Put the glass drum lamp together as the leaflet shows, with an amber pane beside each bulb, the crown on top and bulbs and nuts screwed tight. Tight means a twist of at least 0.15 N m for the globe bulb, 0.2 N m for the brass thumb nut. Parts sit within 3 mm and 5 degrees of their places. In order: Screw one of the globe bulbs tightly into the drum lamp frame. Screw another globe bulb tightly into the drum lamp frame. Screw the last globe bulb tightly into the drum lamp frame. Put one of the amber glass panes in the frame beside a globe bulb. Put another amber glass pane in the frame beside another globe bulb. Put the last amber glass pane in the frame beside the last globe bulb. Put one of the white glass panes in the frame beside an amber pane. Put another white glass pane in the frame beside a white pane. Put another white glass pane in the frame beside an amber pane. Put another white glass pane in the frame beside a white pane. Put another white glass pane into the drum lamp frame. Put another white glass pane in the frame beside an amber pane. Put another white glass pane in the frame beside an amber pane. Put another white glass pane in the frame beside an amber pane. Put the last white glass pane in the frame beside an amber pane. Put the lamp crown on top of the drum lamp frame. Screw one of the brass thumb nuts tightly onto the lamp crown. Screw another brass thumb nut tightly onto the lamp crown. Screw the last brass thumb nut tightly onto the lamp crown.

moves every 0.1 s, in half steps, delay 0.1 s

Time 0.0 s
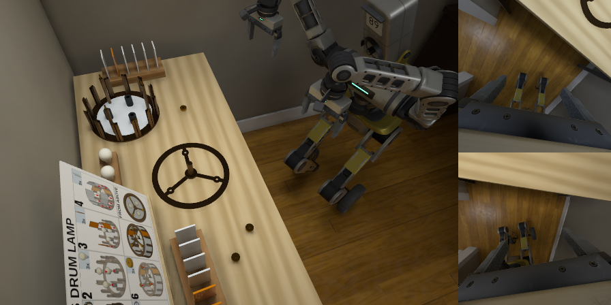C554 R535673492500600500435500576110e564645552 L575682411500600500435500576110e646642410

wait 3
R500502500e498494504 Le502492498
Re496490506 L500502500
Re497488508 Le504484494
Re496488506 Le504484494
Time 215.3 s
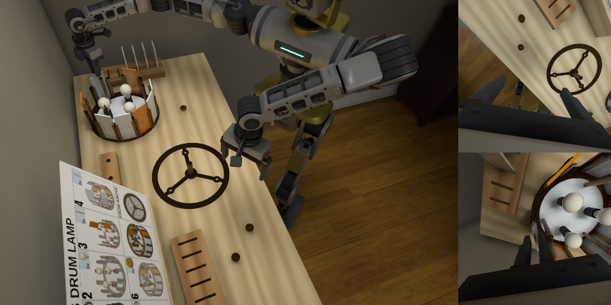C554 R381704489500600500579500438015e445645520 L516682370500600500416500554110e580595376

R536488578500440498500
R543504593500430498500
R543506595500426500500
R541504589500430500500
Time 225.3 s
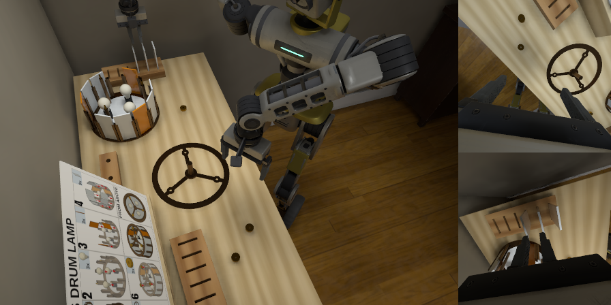C554 R415698529500600500595500530022e479622552 L516682370500600500416500554110e580595376

R511524515
R502514504
R500506502500500500500
hold
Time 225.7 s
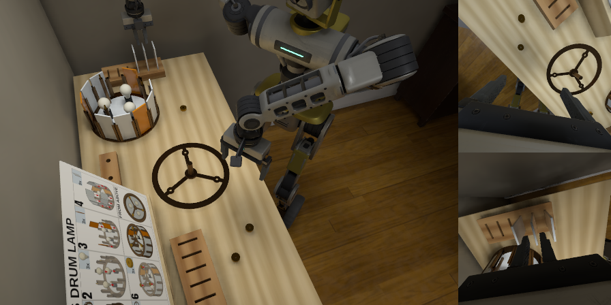C554 R417702532500600500595500533022e481622553 L516682370500600500416500554110e580595376

hold
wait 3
R500514500
R500530498
R500542498
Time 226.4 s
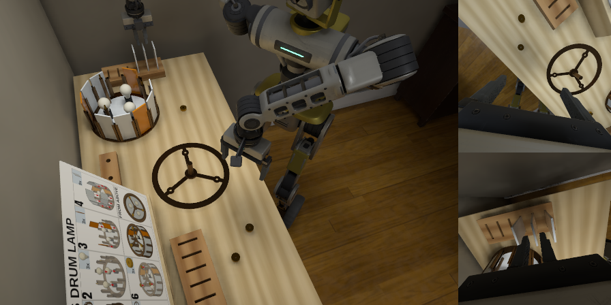C554 R417703533500600500594500533022e481623553 L516682370500600500416500554110e580595376

R500544500
R500534500e492516501
R500522500
R500510500
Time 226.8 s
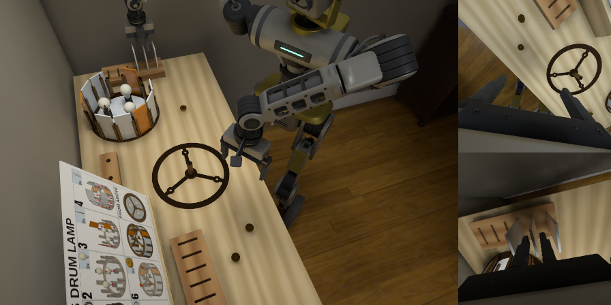C554 R417712532500600500594500533022e479625553 L516682370500600500416500554110e580595376

hold
hold
R500500502500500500478
hold
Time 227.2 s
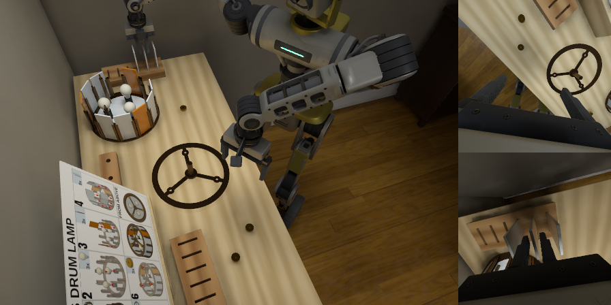C554 R417713532500600500594500533022e478626553 L516682370500600500416500554110e580595376

R500500500
hold
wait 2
R500480500
R500458498
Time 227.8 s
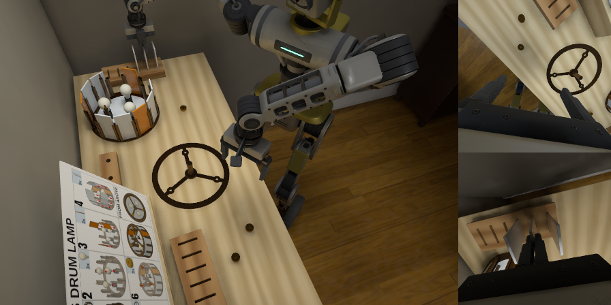C554 R417713532500600500594500533005e478626553 L516682370500600500416500554110e580595376

R501434492
R504420478
R506414451500498500500
R509414427
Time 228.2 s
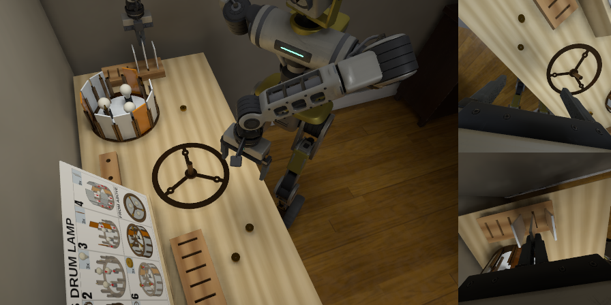C554 R417700530500600500594500533005e482622553 L516682370500600500416500554110e580595376

R508416413498496500500e489490491
R505420407498494500500e477498488
R497430400498490500500
R490442392500486500500
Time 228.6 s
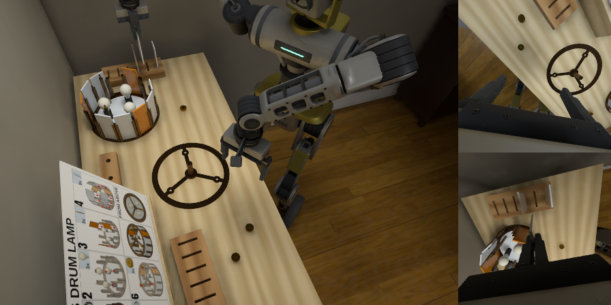C554 R419682513499600500593501536005e480619551 L516682370500600500416500554110e580595376

R482460387500480500500
R472472386500476500500
R462482393500474500500
R456488399500476500500
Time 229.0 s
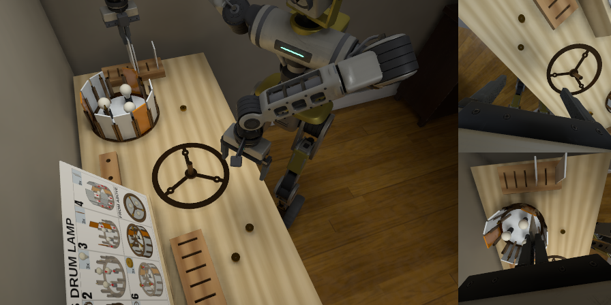C554 R415672489500600500587500548005e464623542 L516682370500600500416500554110e580595376

R460492421500482500500
R468496446500488500500
R473498462498492502500e466558444
R475498464498492502500e476528452 Le500498502
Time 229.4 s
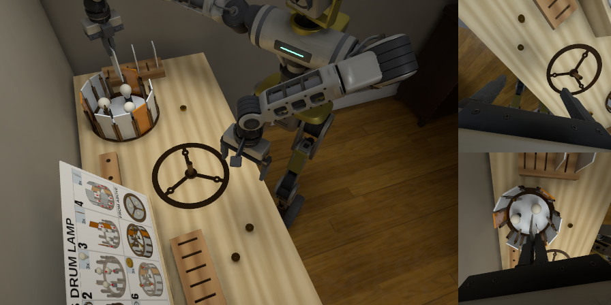C554 R407670472501600501580499560005e447641525 L516682370500600500416500554110e580595376

R475496464500492500500e479508455
R469496456500490500500e478500447
R449498436500486502500e474496418 Le502504498
R430504417500482502500e470492388
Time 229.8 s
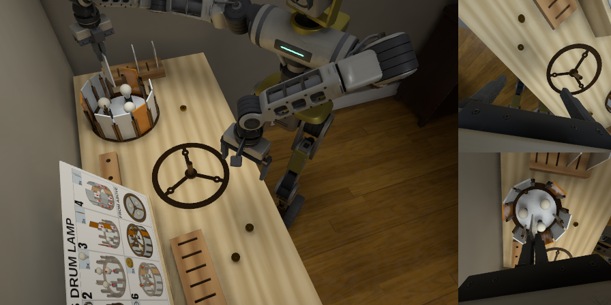C554 R401670463501600500576499565005e442645514 L516682370500600500416500554110e580594376

R425520413500482502500e479494381
R436544424500484502500
R456564451500490502500
R476570476
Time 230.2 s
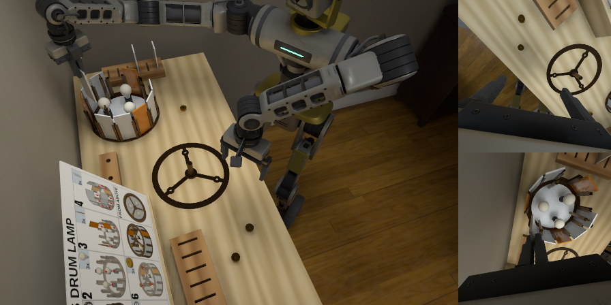C554 R386674446501600501567499574005e438644490 L516682370500600500416500554110e580595376

R491558493498498502500
R498536498
R500514500
hold
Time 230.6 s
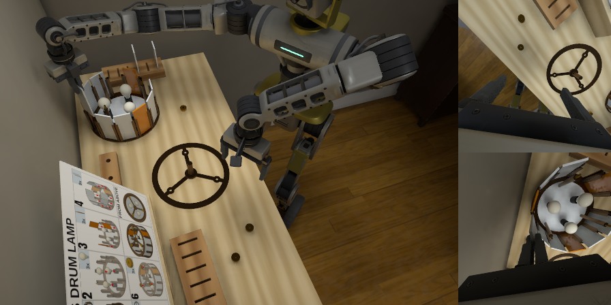C554 R383686443499600500565500576005e438647487 L516682370500600500416500554110e580595376

hold
hold
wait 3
R498512502
R498524502500500498500
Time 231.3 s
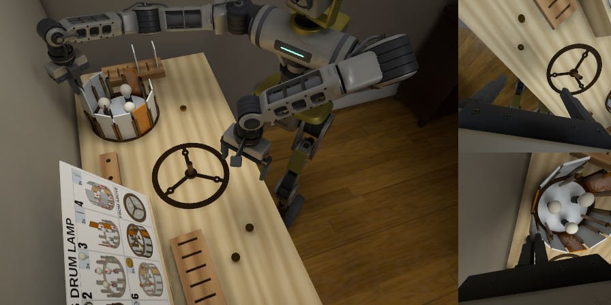C554 R383687443500600500565500576005e438647487 L516682370500600500416500554110e580595376

R498528500
R500526498
R502528500
R500530500
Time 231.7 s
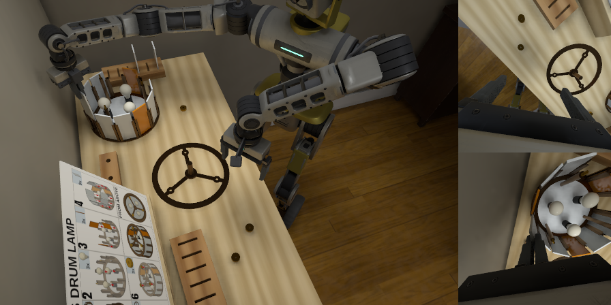C554 R383692443501600500565500576005e438649487 L516682370500600500416500554110e580595376

R500546500
R500560500
R500562500
R500552500
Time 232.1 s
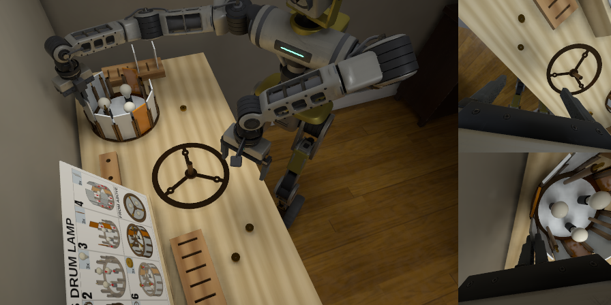C554 R383702443500600500565500576005e439653488 L516682370500600500416500554110e580595376

R500538500
R502526502
R500520500
R500516500
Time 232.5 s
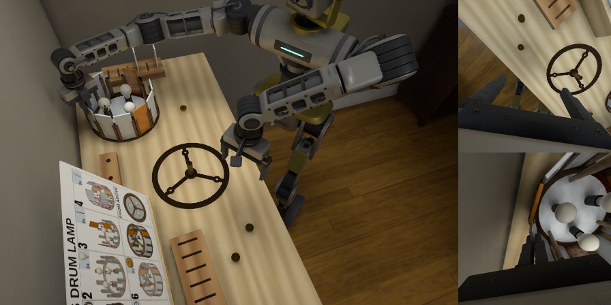C554 R383711443500600500565500576005e439656488 L516682370500600500416500554110e580595376

R500510500
hold
hold
R500502500500500500510
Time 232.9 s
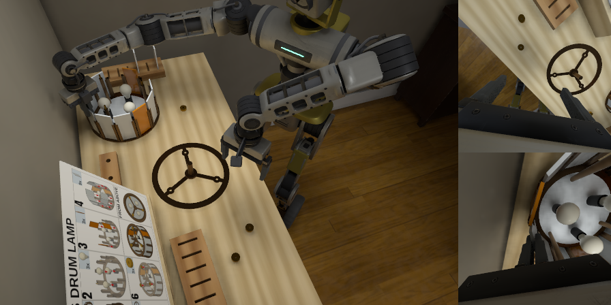C554 R383713443500600500565500576005e440657488 L516682370500600500416500554110e580595376

hold
R500500500
R500494500
R500478500
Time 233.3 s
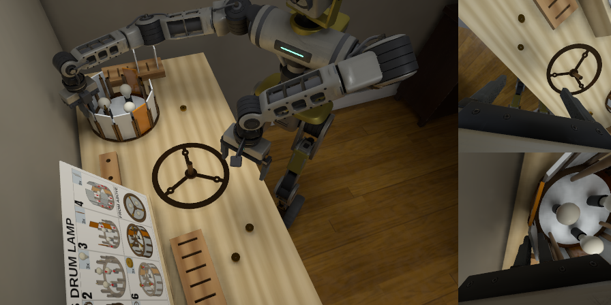C554 R383713443500600500565500576015e440657488 L516682370500600500416500554110e580595376

R500458502
R504436506500502500500
R509426517500504500500
R524442550500508500500
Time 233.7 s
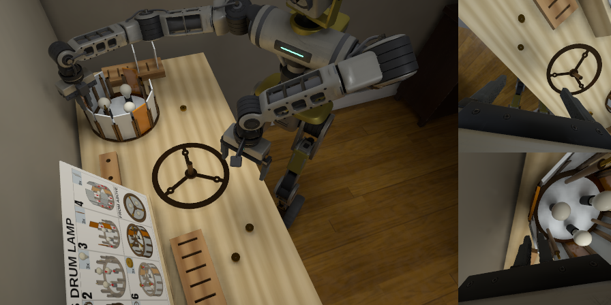C554 R384703444500600500566500575015e439654489 L516682370500600500416500554110e580595376

R538466583500512500507
R548486605500516498500
R552496612500518498500
R555500614500520498500
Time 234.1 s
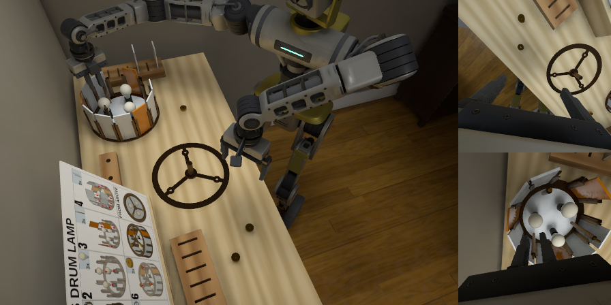C554 R392696462500600500573500568022e441650510 L516682370500600500416500554110e580595376

R557500614500520498500
R555500614500518498500
R555502614500518498500e574424581
R555502614500520498500e579436570
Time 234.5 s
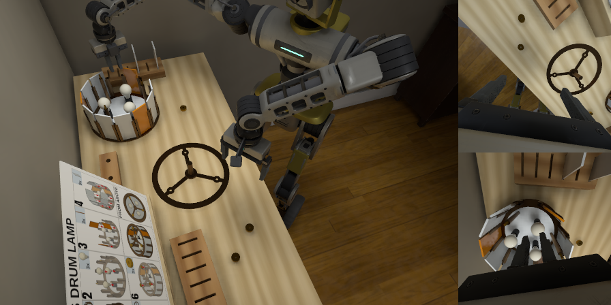C554 R404696487499600500582500558022e454634534 L516682370500600500416500554110e580595376

R555500614500520498500e581446560
R555500614500518498500e584452552
R554500612500518500500e585458544
R552500610500518500500e583470538
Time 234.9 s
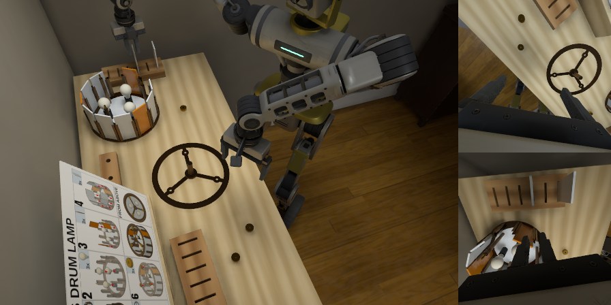C554 R416696512500600500589500545022e472622547 L516682370500600500416500554110e580595376

R550502607500516500500e579480532
R543512591500514498500e560490522
R533522568502512498500e539498513
R517526539
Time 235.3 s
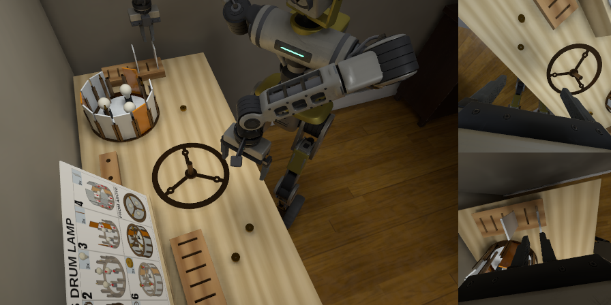C554 R426698533500600500594500535022e488617554 L516682370500600500416500554110e580595376

R505524514
R500516502500500500500
R500506500
hold
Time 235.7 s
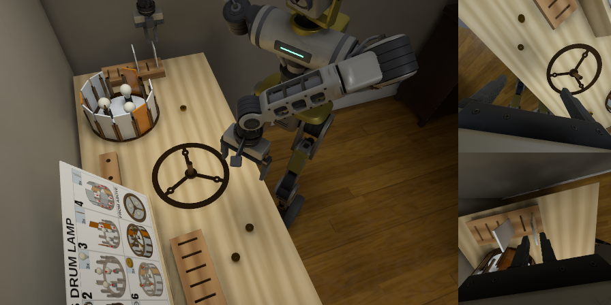C554 R427702536500600500594500533022e490618555 L516682370500600500416500554110e580595376

hold
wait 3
R498514500
R498532500
R498542500
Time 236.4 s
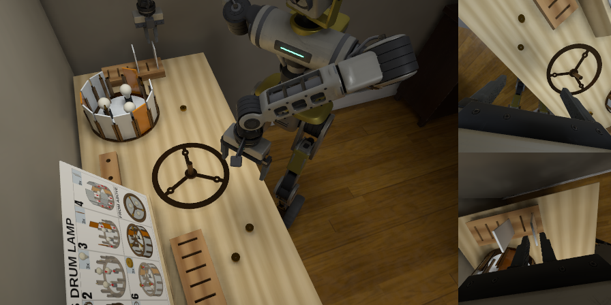C554 R427703536500600500594500533022e490618555 L516682370500600500416500554110e580595376

R500544500
R500534500
R500522500
R500510500
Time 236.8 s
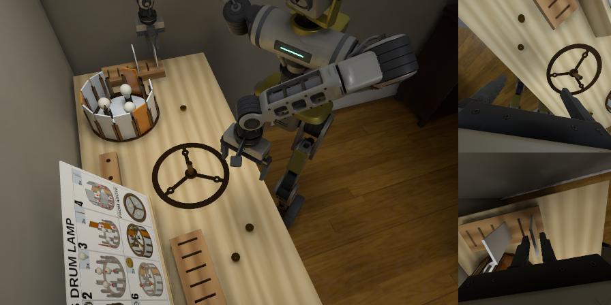C554 R427712536500600500594500533022e486621555 L516682370500600500416500554110e580595376

hold
hold
R500500500500500500478
hold
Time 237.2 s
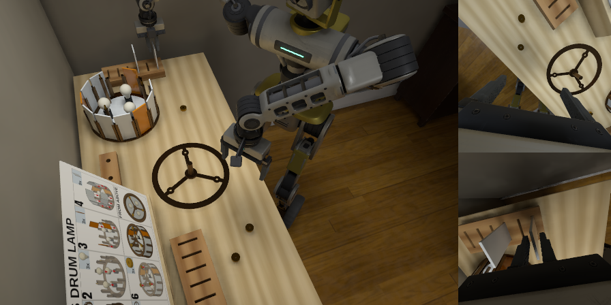C554 R427713536500600500594500533022e486621555 L516682370500600500416500554110e580595376

hold
hold
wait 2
R500482500
R500460500
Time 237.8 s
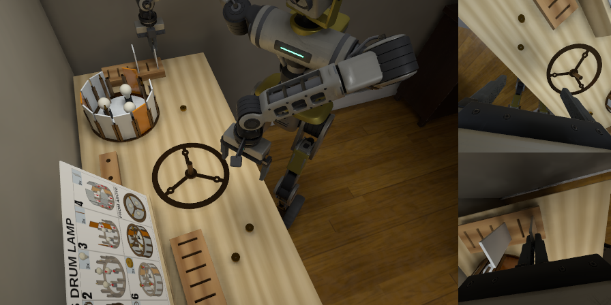C554 R427713536500600500594500533005e486621555 L516682370500600500416500554110e580595376

R500438498500502500500
R498424496500504500500e522482502
R491418489500512500500e516482499
R485420481500522500500
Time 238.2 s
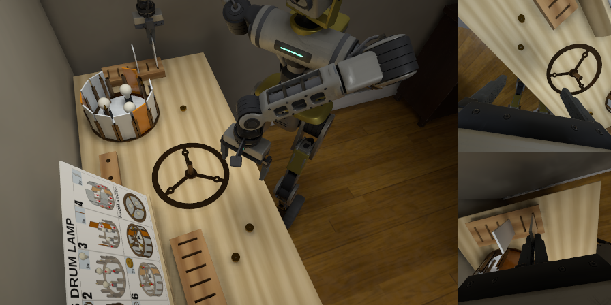C554 R427701535500600500595500531005e490617555 L516682370500600500416500554110e580595376

R474420470500536500500
R463420457500548500500
R456426445500560500500
R449432440500568500500
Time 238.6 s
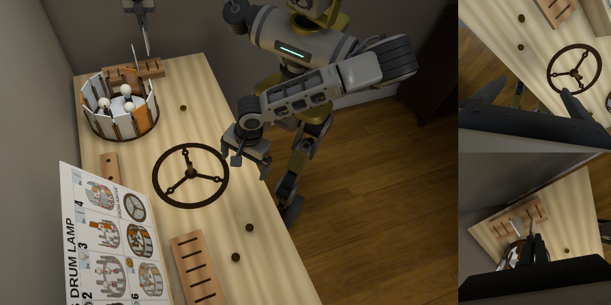C554 R421683529500600500600500506005e488612552 L516682370500600500416500554110e580595376

R447438438500570500500
R447444436500572500500
R447452436500572500500
R447464438500572502500
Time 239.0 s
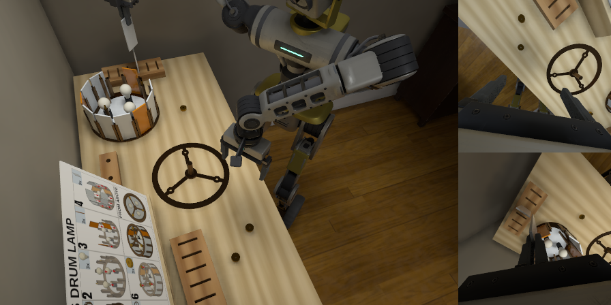C554 R410669516500600501590500456005e476607543 L516682370500600500416500554110e580595376

R447488438500572502500
R447516440498570502500
R456550449498558502500
R467576462500544500500
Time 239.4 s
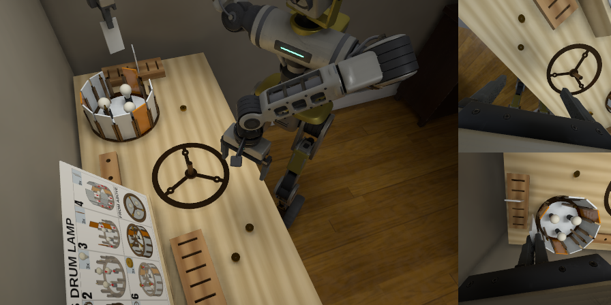C554 R397668501500600500550500413005e461608531 L516682370500600500416500554110e580595376

R480580477500528500500
R489572489500514502500
R496550496500506502500
R500530498
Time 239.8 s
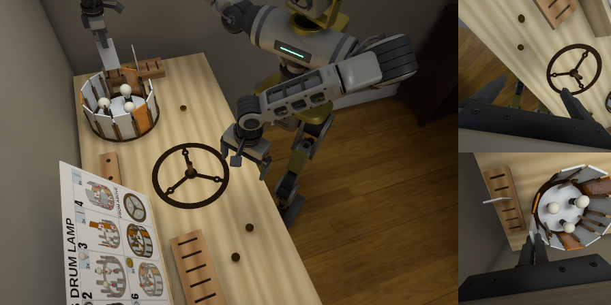C554 R394684496500600500533500406005e456614528 L516682370500600500416500554110e580595376

R502514500
R500504500
hold
hold
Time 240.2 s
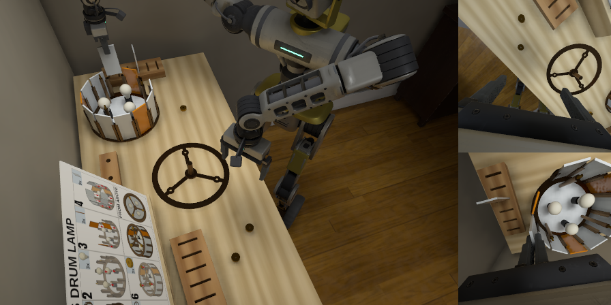C554 R394687496500600500533500406005e456615528 L516682370500600500416500554110e580595376

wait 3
R498510500
R498522500
R498528500
R500528500
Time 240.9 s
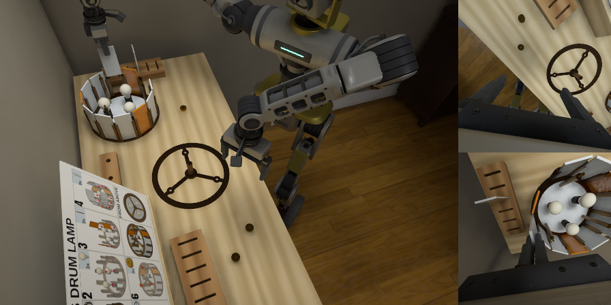C554 R393689496500600500533500406005e455616528 L516682370500600500416500554110e580595376

R500528500
R500530500
R500546500
R500562500
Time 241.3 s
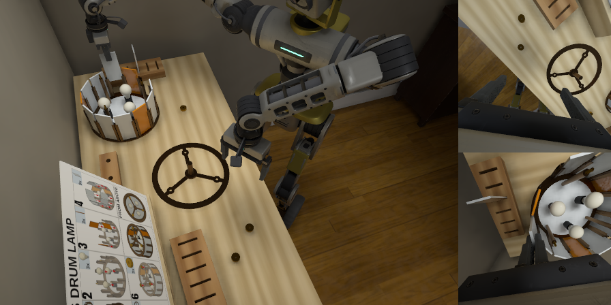C554 R393696496500600500533500406005e454619528 L516682370500600500416500554110e580595376

R500562500
R500552500
R500538500
R500526500
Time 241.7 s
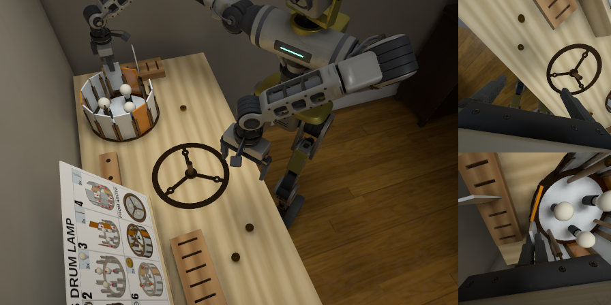C554 R393708496500600500533500406005e451625527 L516682370500600500416500554110e580595376

R500518500
R500516500
R500510500
hold
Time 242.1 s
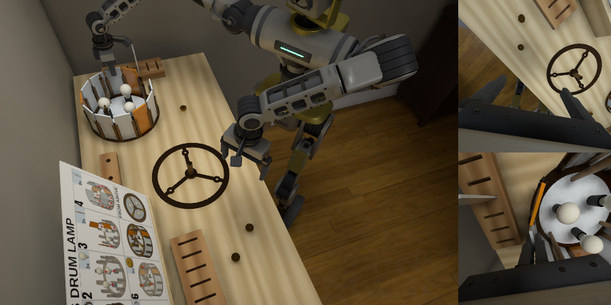C554 R393713496500600500533500406005e450628527 L516682370500600500416500554110e580595376

R500502500500500500500
hold
R500504500500500500510
R500502500
R500498500
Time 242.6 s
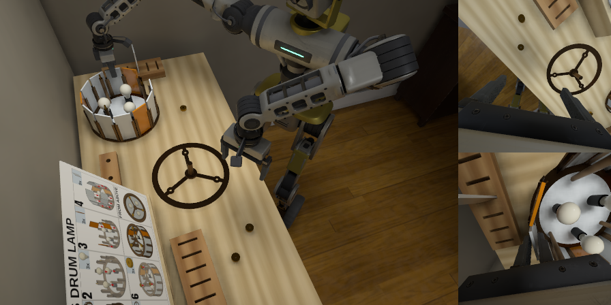C554 R393714496500600500533500406015e450628527 L516682370500600500416500554110e580595376

hold
R500494500
R500480500
R500464500
